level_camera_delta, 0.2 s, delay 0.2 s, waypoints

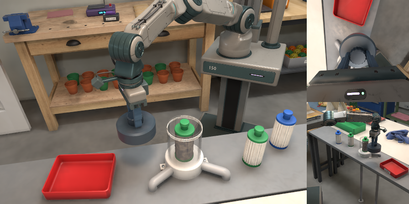R -84 459 579, -1 100 2, -39 -2 92, 47. Camera 650, -3 57 82, 100 6 0

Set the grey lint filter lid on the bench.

R501597501500500500490
